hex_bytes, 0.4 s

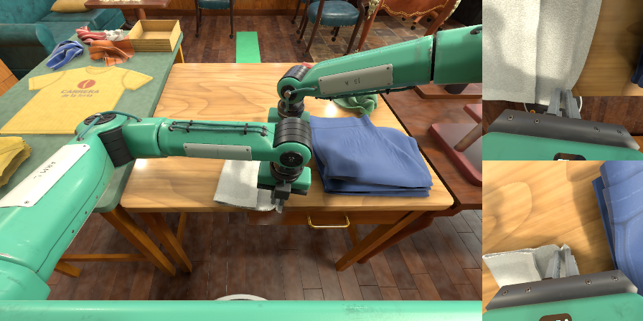R 131 500 481, 1 100 0, 98 -1 -20, 11. L 94 500 287, 0 100 0, 98 0 -18, 11. Base. Head 0 50. Camera 1296, 0 77 64, 100 0 0

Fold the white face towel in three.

8007D87F78107FB80DF0B7FF7CD7FF819807803F03800800800800800
